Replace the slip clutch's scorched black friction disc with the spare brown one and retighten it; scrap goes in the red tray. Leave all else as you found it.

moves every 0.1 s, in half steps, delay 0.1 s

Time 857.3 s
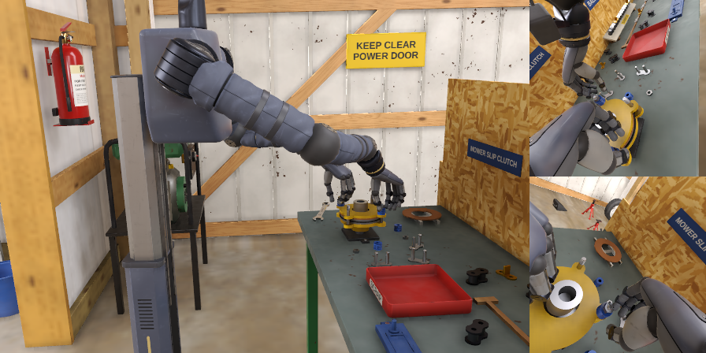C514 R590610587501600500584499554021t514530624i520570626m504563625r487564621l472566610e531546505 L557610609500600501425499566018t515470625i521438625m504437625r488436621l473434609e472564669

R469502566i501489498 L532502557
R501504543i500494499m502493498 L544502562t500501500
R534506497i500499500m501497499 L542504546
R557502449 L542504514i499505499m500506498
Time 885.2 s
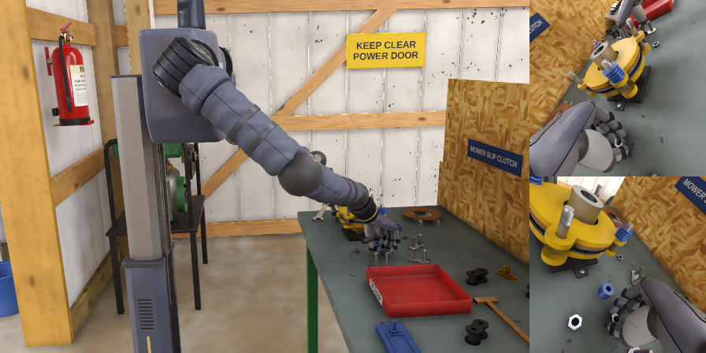C514 R581636563503600502584496555011t515534624i521559625m503561626r487554622l472556609e520558485 L565636636503600498425504567011t515466624i522440625m503441626r487447622l473445609e475562671

Rt500497500i500503500m500502499r500503500l500503500 L500500500t500503500i499497500m500497500r500497500l500497500
R500488500t500496500i500504500m500504499r500505500l500505500 L498488500t500504500i500496500m500496499r500495500l500495500
R500464500t500493500i500508500m500507500r500510500l500508500 L498466500t500507500i500493500m500492500r500490500l501493500
R502442500t500490500i500510500m500510500r500515500l500514501 L500442500t500510500i500490500m500489500r500485500l500485500
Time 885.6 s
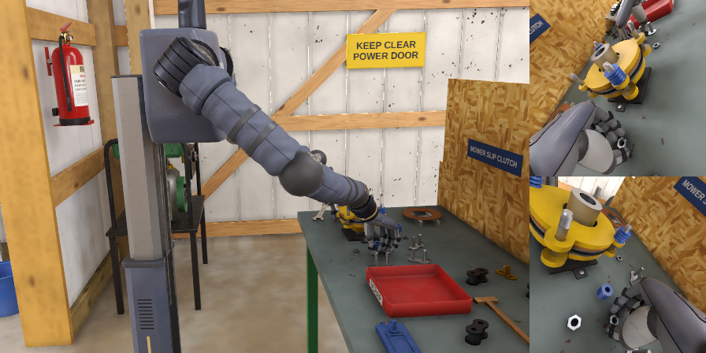C514 R581635562503600502584497555016t515531625i521562625m503563626r487557622l472558609e520558484 L565635636503600498426503567017t515469624i521437626m503438626r487444622l473442609e475562671

R500426500l500512501 L500424498i500493500l499487500
R500418498m501504499r500508500l500510500e517466472 L498418498t500505500m501496500r500491500l500491500
R500416500e519462476 L500416500l500495500
R501420506e519466484 L499420494
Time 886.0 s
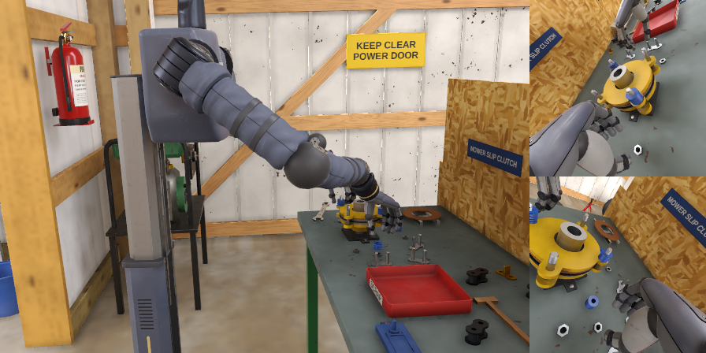C514 R581617562503600502584496555035t515522625i521571625m504572625r487572622l472573609e523552479 L565618636503600498426504567036t515478624i521428626m504428626r487428622l473427609e474555677

R504426518e522470499 L498426480
R510442539e526476527 L493444457500500502500
R521470569498500502500e528486566 L491472428503500504500
R527494590e526492597 L491502416503500504500
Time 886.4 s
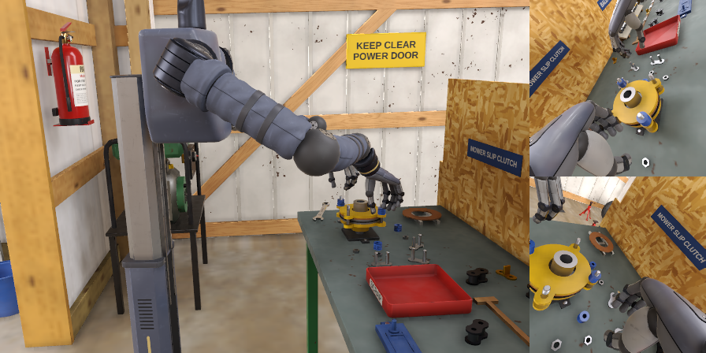C514 R583603569503600502584497555036t514521625i521572625m504572625r487572622l472575609e528546479 L564604629502600499425503567036t515479624i521428626m504428626r487427622l473425609e474550681

R529502598498500502500 L494526430503500504500
R525508589498500502500 L495540454
R518524568498500502500 L496546478
R511538543 L497538495500500500500
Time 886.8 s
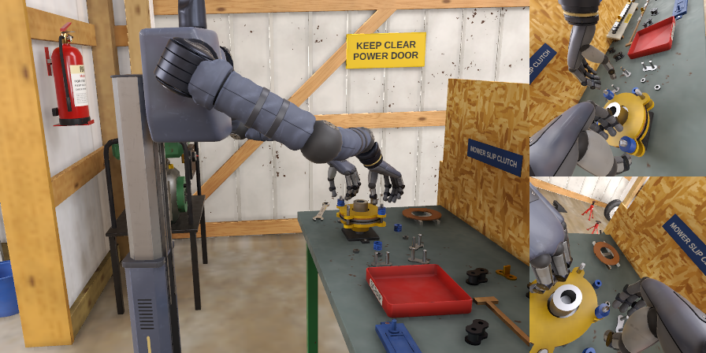C514 R589605588500600500584500555036t514521625i521572625m504572625r487572622l472575609e532544501 L563610616500600500425500567036t515479624i521428626m504428626r487427622l473425609e478558674

R504546518 L498520500
R500538502
R500520498
L500498498
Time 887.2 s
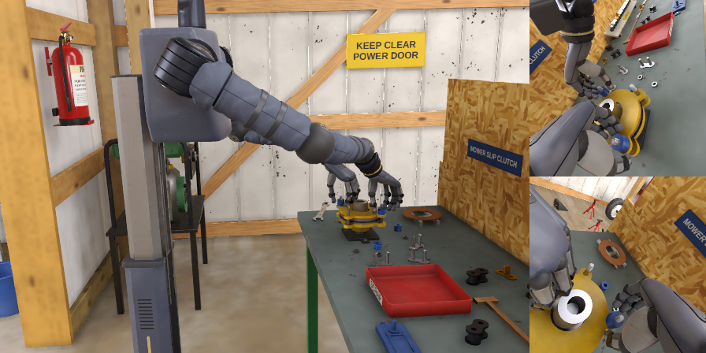C514 R590613592500600500584500555036t514521625i521572625m504572625r487572622l472575609e530547510 L562614616500600500425500567036t515479624i521428626m504428626r487427622l473425609e477560672

hold
hold
Rt501509500i500492500m500493500r500492500l500492500 Lt500492500i500509500m500508500r500508500l500507500
Rt501513500i500488500m500489500r500488500l500488500 Lt500487500i500513500m500513500r500512500l500511500
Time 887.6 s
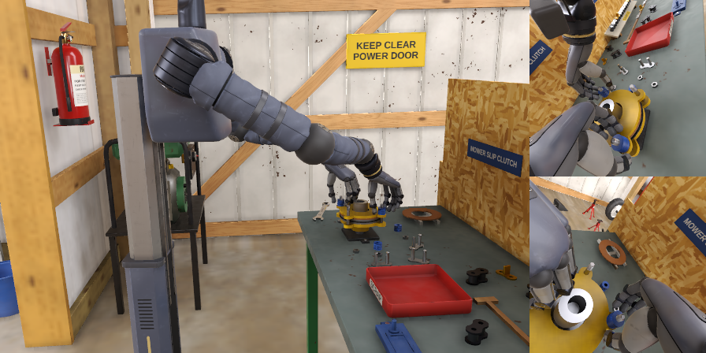C514 R590613592500600500584500555036t514521625i521572625m504572625r487572622l472575609e530547511 L562614616500600500425500567036t515479624i521428626m504428626r487427622l473425609e477560672

Rt500512500i500489500m500488500r500489500l500488500 Lt500488500i500509500r500512500l500511500
Rt500504499i500498499m500499500r500495500l501494500 Lt501495499i500503499m500502499l500507500
Rt500507497i499499499m500500499r500498500 Lt501492497i500503498m500501498r500504500l500505500
R500500498t500509497i499498499
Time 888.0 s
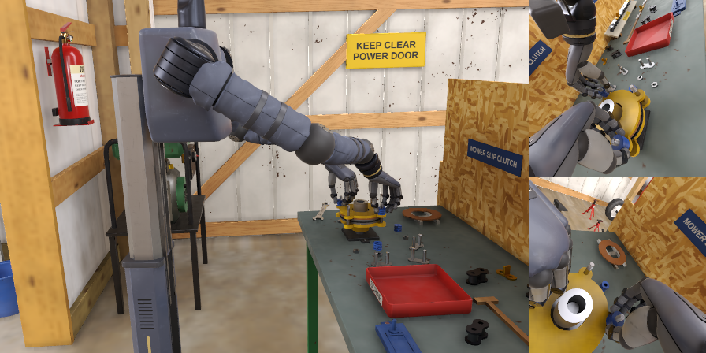C514 R590613592500600500584500555019t515530625i522562625m504565626r487561622l472562609e530547510 L562613616500600500425500567019t515471625i521438626m504437626r487440622l473437609e477560673

Ri499496499m500497499r500498500l500498500 Lt500491498i500505499m500504499r500503500l500503500
Rt500504499i500496499 Lr500502500
hold
hold
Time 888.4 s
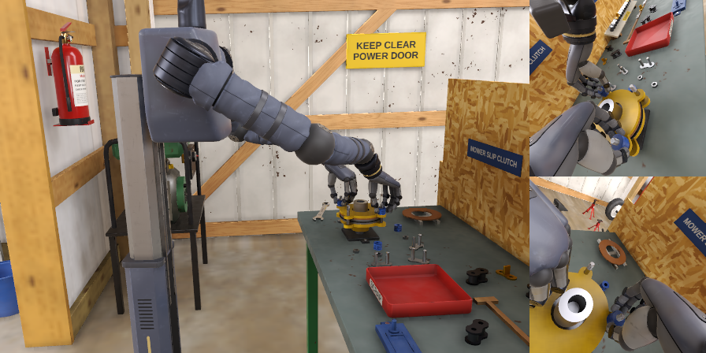C514 R590613592500600500584500555017t516532624i521563625m504565625r487559622l473561609e530547510 L562614616500600500425500567017t515470624i521438625m504437626r487443622l473441609e477560673

Rt499505499
R500494500 L500496500
R500484500 L500488500
R500472500 L500480500
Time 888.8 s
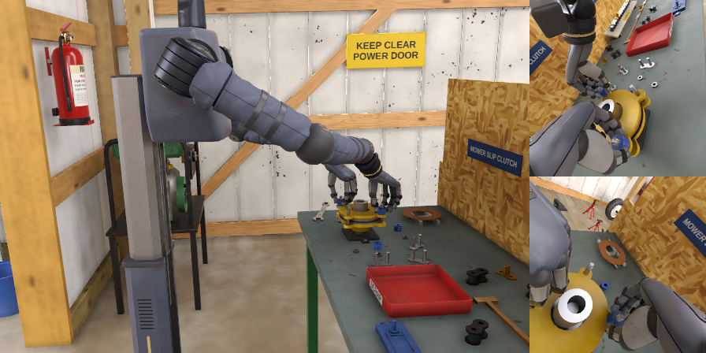C514 R590612592500600500584500555018t515531624i521562625m504565625r487559622l473560609e530547510 L562613616500600500425500567017t515470624i521438625m504437626r487443622l473441609e477560673

R500462498 L500472500
R493458497e512482479 L500468500
R482458492t500506498 L496468503
R461468481t500507498m500497499 L490470510
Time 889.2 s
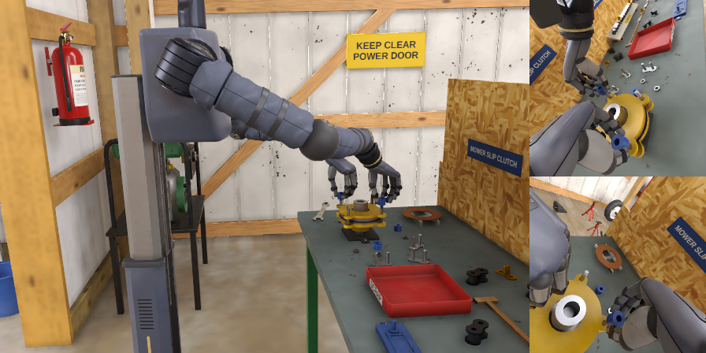C514 R589604592500600500584500555018t515531624i521562625m504565625r487559622l473560609e532544507 L562607616500600500425500567017t515469624i521438625m504437626r487443622l473441609e478558674

R435484473i500496499 L480472521
R417496466t500507498m500496498 L470482531
R411500465e483518440 L463496538
R413500465 L462512541
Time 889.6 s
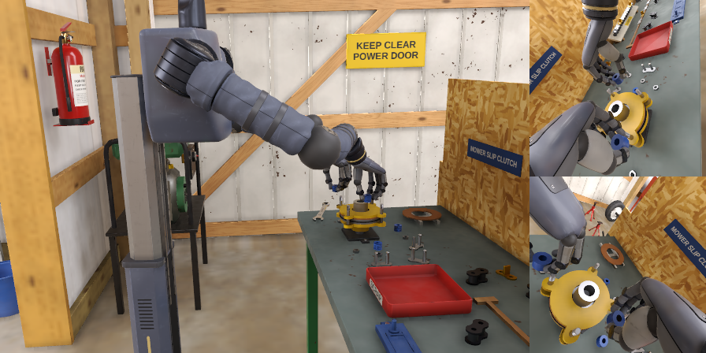C514 R574601585501600501584499555017t515532624i521562625m504565625r487559622l473560609e530547496 L557602621500600500425500567017t515469624i521438626m504437626r487443622l473441609e474552679

R413502465 L467530538
R419510466 L477546527
R426528468 L487560517
R444552477e473526477 L493568506
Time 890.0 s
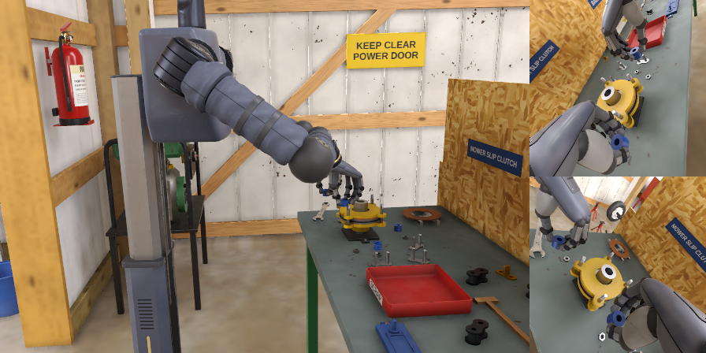C514 R556602578501600501584499555017t515532624i521562625m503565625r487559622l473560609e525551485 L551610628500600500425500567017t515469624i521438626m504437626r487443622l473441609e467547684

R473576489e476528495 L498570502
R495590497e477530507 L500568500
R500592500e476532513 L502560500
R500582500e477528515 L500550500
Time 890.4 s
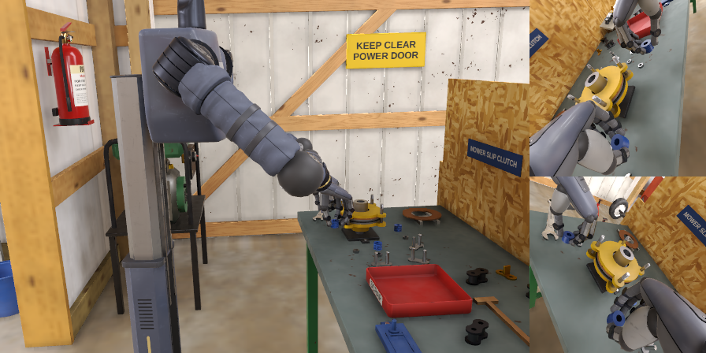C514 R551619576500600500584500555017t515532624i521562625m503565625r487559622l473560609e520558482 L551625629500600500425500567017t515469624i521438626m504437626r487443622l473441609e466553680

R498568500e481522514 L498542500
R498550500 L500534500
R500536498 L500526500
R500522498 L500516498
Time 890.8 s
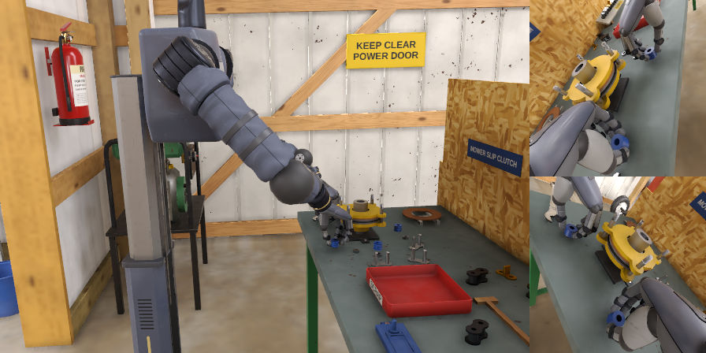C514 R550633576500600500584500555017t515532624i521562625m503565625r487559622l473560609e515563485 L551634629500600500425500567017t515469624i521438626m504437626r487443622l473441609e466557676

R500508500 L500506500
hold
hold
hold
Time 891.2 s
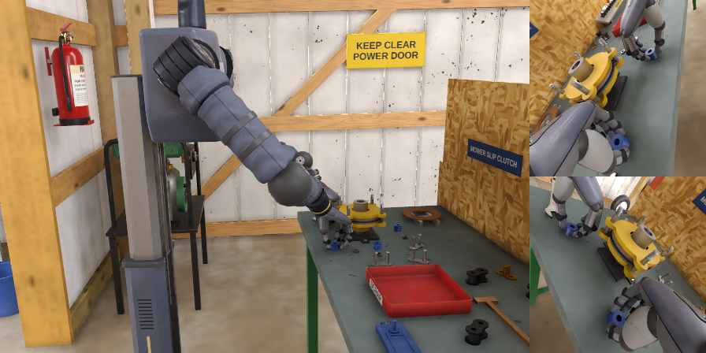C514 R551635576500600500584500555017t515532624i521562625m503565625r487559622l473560609e514564486 L551635629500600500425500567017t515469624i521438626m504437626r487443622l473441609e466558675

Rt500504499i500498499m500498499 Lt500496499i500502499m500502499
R500498500t500501500i500499500m500499500 L500498500t500499500i500501500m500501500
R500496500t500499500i500501500m500501500r500502500l500502500 L500496500t500501500i500499500m500499500r500498500l500498500
R500494500t500497500i500503500m500503500r500503500l500503500 L500494500t500503500i500497500m500497500r500497500l500497500
R500488500t500496500i500504500m500504500r500505500l500505500 L500488498t500504500i500496500m500496500r500495500l500495500
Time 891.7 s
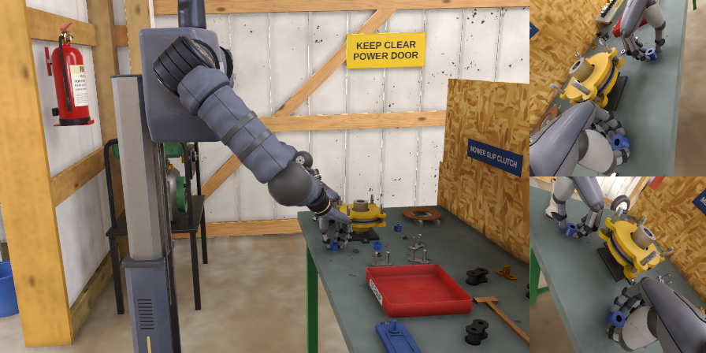C514 R550635576500600500584500555019t515530624i522562625m503565625r487559622l473561609e514564486 L551635629500600500425500567019t515471625i521437626m504436626r487443622l473441609e466558675

R500480500t500493500i500508500m500507500r500509500l500509500 L498480498t500507500i500492500m500493500r500491500l500490500
R502464500t500493500i500508500m500505500r500509500l500510500 L498464500t500507500i500492500m500493500r500486500l500490500
R500446500r500509500l500509500 L500448500m500495499l500491500e495482515
R500428498t500497500m501501500 L500428500l500494500
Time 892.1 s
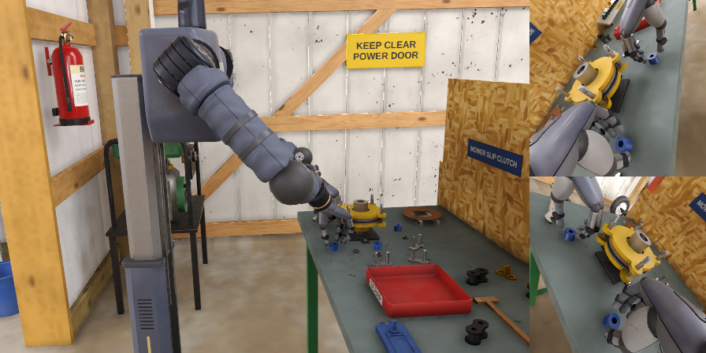C514 R551630576500600500584500555032t515524624i522570625m503572625r487568622l473570609e515562485 L550630629500600500425500567032t515477625i521430626m504429626r487433622l473431609e466556677

R500414498e528466486 L500412498
R500408500e531462490 L500406498
R500410500i499500500e527466492 L500412500
R500428500e522474496 L500430500
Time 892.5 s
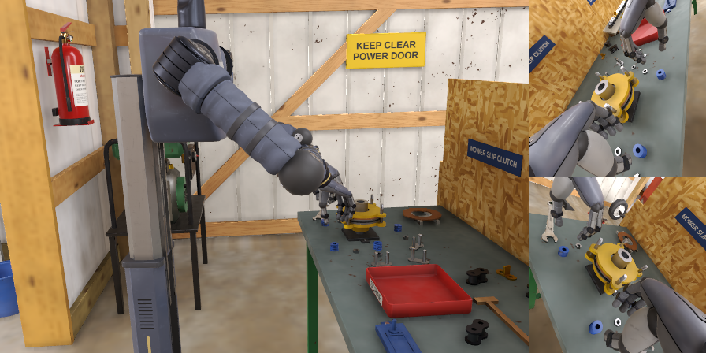C514 R551612576500600500584500555036t515521624i522573625m504573625r487573622l473575609e521556482 L551612629500600500425500567037t515479625i521427626m504427625r487427622l473425609e465548683

R500448500 L500448500
R500472500 L500472498
hold
L500500500
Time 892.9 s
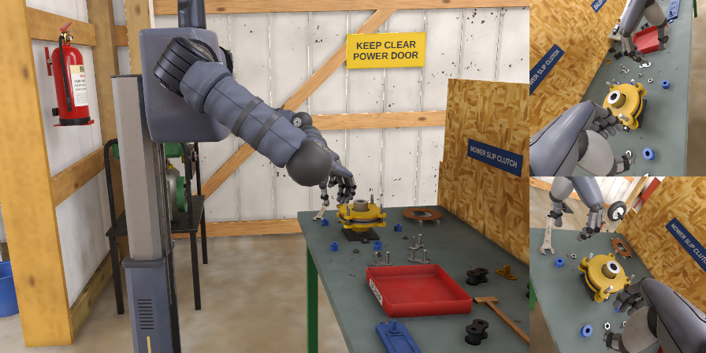C514 R551600576500600500584500555037t515521624i521573625m504573625r487573622l473575609e524552481 L551601629500600500425500567037t515479625i521427626m504427625r487426622l473425609e466542687

hold
L500500500
Lt500503501i499495501m500504498r500501499
Lt500513502i497484502m501517487r501514493l501506499
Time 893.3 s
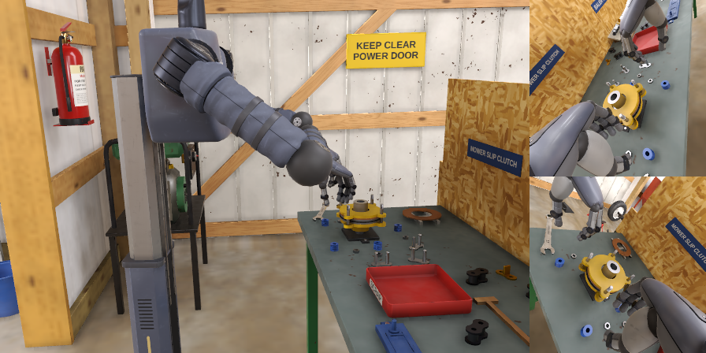C514 R551600576500600500584500555037t515521624i521573625m504573625r487573622l473575609e524552481 L551601629500600500425500567037t515479625i521427626m504427625r487427622l473425609e466542687

Lt500524500i495476500m502528467r502530476l504525489
Lt500528498i495476498m502523458r502531456l507535470
Lt500521497i496482496m502511465r502517458l505528457
Lm501502481r501505473l502511462
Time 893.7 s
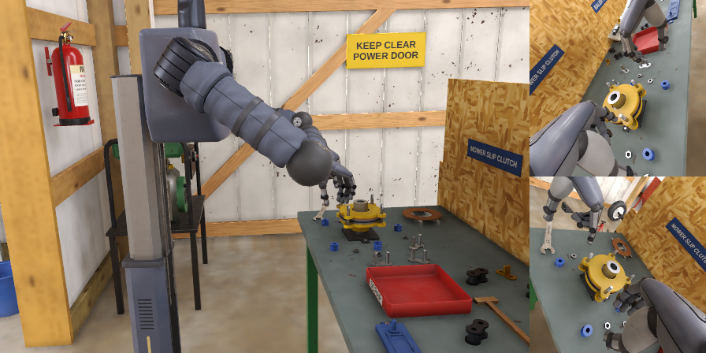C514 R551600576500600500584500555037t515521624i521573625m504573625r487573622l473575609e524552481 L551601629500600500425500567062t515505625i516400626m506456587r490460587l478457589e466542687

Ll500500480
Li500499500r500500498
Lr500500498l500500498
Lr500500498l500500499
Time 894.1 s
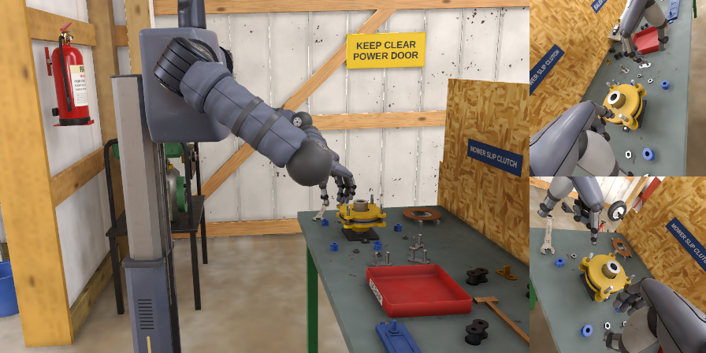C514 R551600576500600500584500555037t515521624i521573625m504573625r487573622l473575609e524552481 L551601629500600500425500567072t515512623i515394623m506456575r490460570l479461561e466542687

Rt500496501i500506502m500495498r500499499 Lr500500498
Rt500485502i498517502m500480485r501485492l501493499 Lr500500498
Rt500474500i496525500m501474468r502473476l504475489
Rt501475499i495523498m502478456r502471457l506466470 Lr500500498
Rt500480497i496517496m502490469r500483457l505472457 Lr500499499
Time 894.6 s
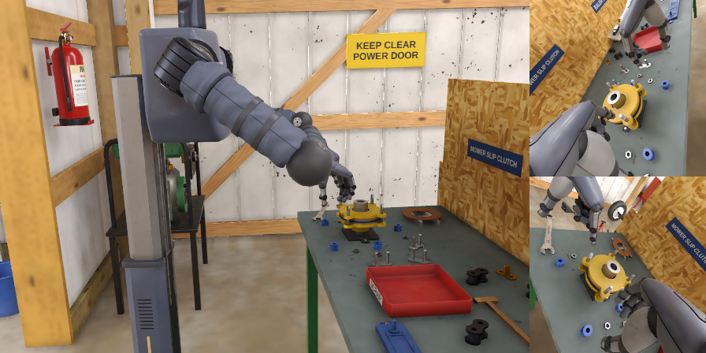C514 R551600576500600500584500555049t515507626i519589627m504553609r489557612l474565607e524552481 L551601629500600500425500567071t515512623i515395624m506456575r490461568l479461560e466542687

Rm501498483r500495472l502490466 Lr500499499
Rm500500493l501498482
Ri500501500r501500495
Rr501500498l501500498
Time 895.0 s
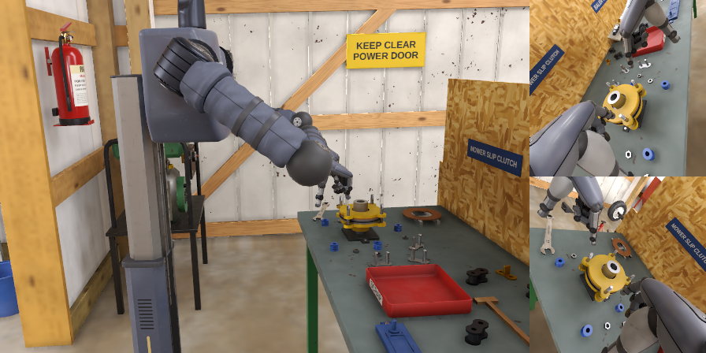C514 R551600576500600500584500555071t515488623i515605624m506544577r489541570l479538565e524552481 L551601629500600500425500567071t515512623i515395624m506456575r490460566l479461560e466542687

Rr501500498l501500498
R501498496t500505502i500488502l500501497 L499498496500498500500t500490501i500506501
R503494487502500502500t500512502 L501492484498490500500t500484501i500512501
R508492478504502501500t500511501i500488501 L501488467494482501500t500485501i500512501
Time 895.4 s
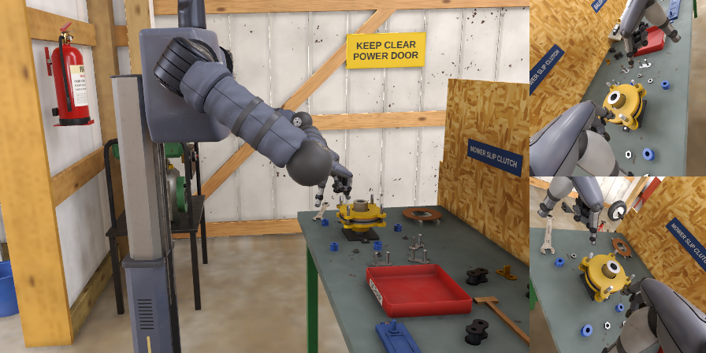C514 R551600576500600500584500555072t515488623i515605624m506544574r490541567l479538562e524552481 L551601629500600500425500566071t515512623i515396624m506456575r490460566l479461560e466542687

R512492471504504501500t500512500i500489500 L502492449492474502500t500488500i500508499
R513494465505504503500t500510500i500489500 L501498436492466502500t500486500i500509499
R517496454507504505500t500512500i500489500 L502500430490464502500t500486500i500511500
R520498447509506506500t500512500i500489500 L502498430490464500500t500495500i500512500
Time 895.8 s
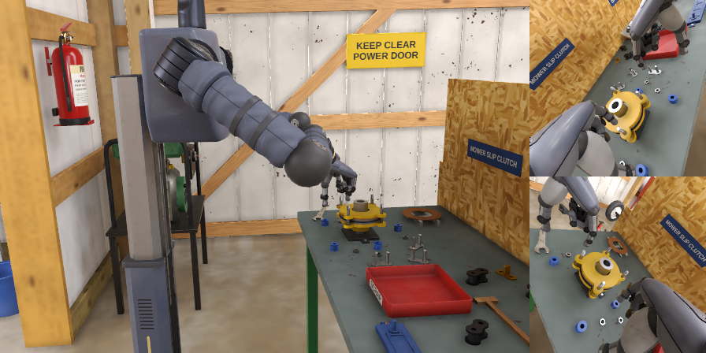C514 R553599571499600503585499553049t515502624i515588626m506544574r490541567l479539560e522550474 L551599620499600496416502554046t515494624i515410625m506456575r490460566l479461560e466552680

R521500445511506506500t500510500i500496500 L502498430490462500500t500497500i500505500
R521502443509506504500t500503500i500496500e478484445 L500500433490462502500t500498500i500505500
R521500443509508504500t500502499i500495499m500500499r500500499l500500499e479480447 L500500433490464502500t500498500
R521500443509508506500t500498500i500499500m501500500 L502500432492464500500t501500500i500502500
